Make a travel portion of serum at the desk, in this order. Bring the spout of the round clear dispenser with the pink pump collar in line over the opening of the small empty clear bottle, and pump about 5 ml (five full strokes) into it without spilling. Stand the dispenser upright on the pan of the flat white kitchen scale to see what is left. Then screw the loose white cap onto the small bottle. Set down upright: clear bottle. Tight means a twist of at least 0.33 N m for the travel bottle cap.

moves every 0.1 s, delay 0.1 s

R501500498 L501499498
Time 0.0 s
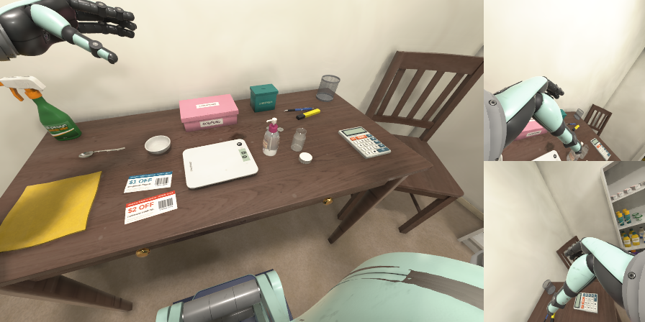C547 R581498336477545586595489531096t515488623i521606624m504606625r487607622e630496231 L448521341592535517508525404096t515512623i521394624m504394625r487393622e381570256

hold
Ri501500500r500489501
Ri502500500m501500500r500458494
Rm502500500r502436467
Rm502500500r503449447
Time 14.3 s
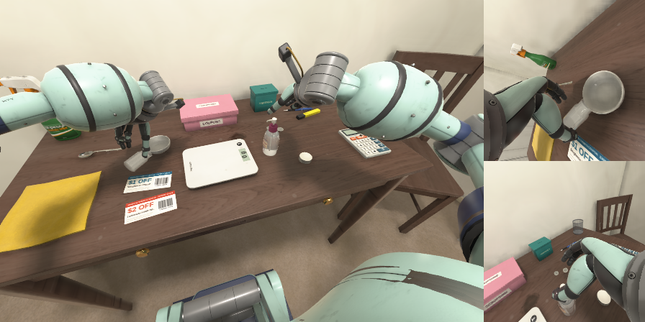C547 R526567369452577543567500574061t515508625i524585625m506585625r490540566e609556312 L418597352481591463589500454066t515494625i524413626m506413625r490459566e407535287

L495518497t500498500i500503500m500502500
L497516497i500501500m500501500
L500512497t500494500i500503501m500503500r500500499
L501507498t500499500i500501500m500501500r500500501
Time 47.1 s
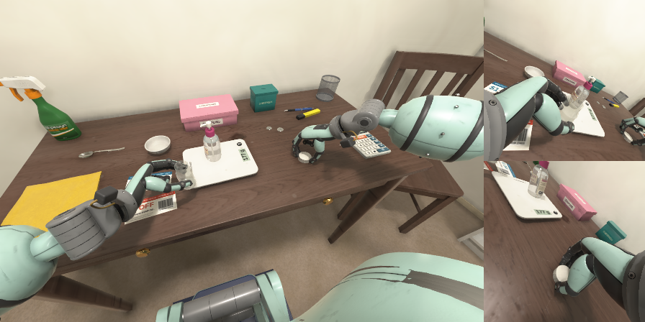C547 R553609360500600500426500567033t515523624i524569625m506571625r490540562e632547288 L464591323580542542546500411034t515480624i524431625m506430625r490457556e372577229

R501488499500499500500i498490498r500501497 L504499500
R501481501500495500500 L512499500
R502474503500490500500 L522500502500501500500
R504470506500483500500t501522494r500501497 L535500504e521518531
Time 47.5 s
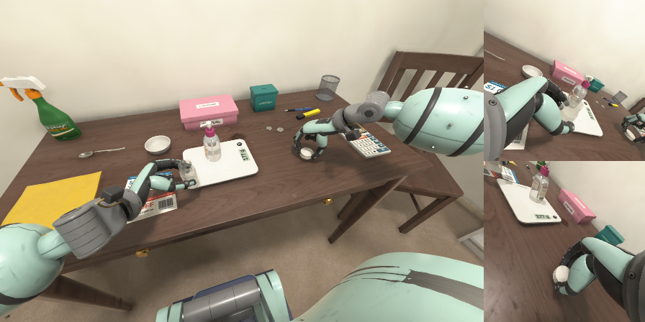C547 R553602361500600500423500563033t515522624i523569625m506571625r490541559e632546288 L467591324580542542546500411034t515480625i524431625m507430625r490457556e373578232

R505469507500476501500 L545500506500501500500e529520539
R505469508500473501500 L549500508500501500500t503480495e535520541
R504469509500472500500 L550501510501502500500e539518540
R502472508500472500500 L551501513501503500500e541515539
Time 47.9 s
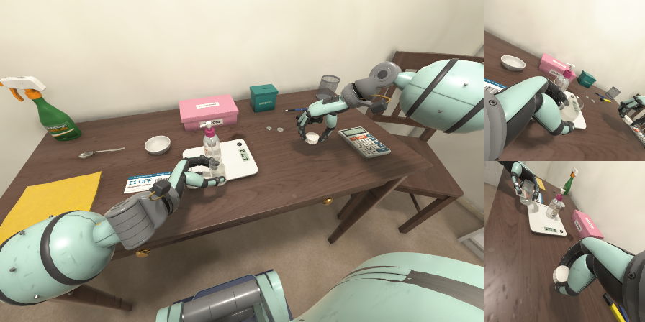C547 R555589365500600500405500531033t515522624i523569625m506571625r490542556e629545292 L487592328581542540544500410034t516480624i524431625m507430625r490457556e385587246

R500477508500472500500e473502535 L551501517500503500500e543510538
R497481508501472500500 L551502520500503500500e544506535
R495484508501472500500 L550503523500503500500e543502532
R495486508500472500500 L546503528500503500500e541497530
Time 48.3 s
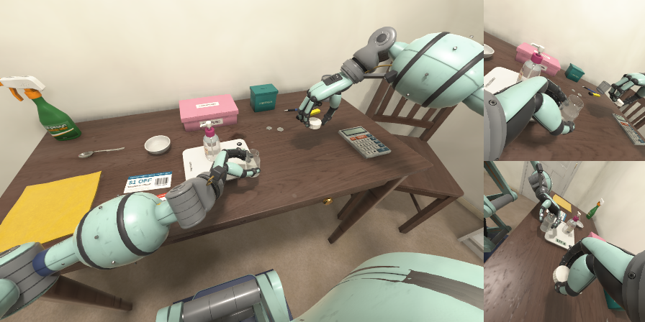C547 R554579369500600500401500488033t515522624i523569625m506571625r490542556e621545303 L509593337583542537540500408034t516479624i524431625m507430625r490457556e404593263

R494487507500473499500 L543504532500504500500e539493527
R494490506500476499500 L542505535500504500500e539490526
R495495504500480500500 L540505536500504500500e539488524
R496501501500484500500 L537505535500503500500e539487521
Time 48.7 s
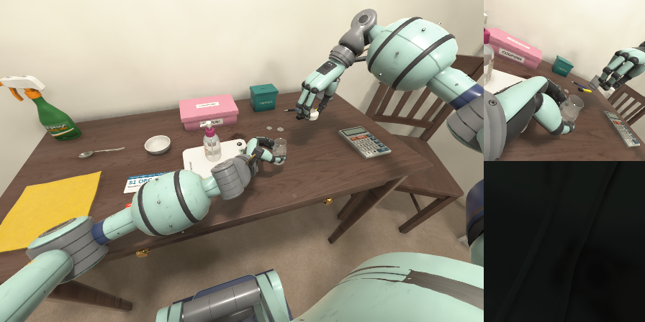C547 R552575372500600500413500452033t515522624i523569625m506571625r490542556e609544315 L529595352585542531534500406034t516479624i524431625m507430625r490457556e422591275

R497505499501489500500 L533504532500502500500e535480521
R497508498501492499500 L528504528500502500500e530473521
R498509497500493499500 L522504525e527473518
R497509497500493500500 L516507520e524482511
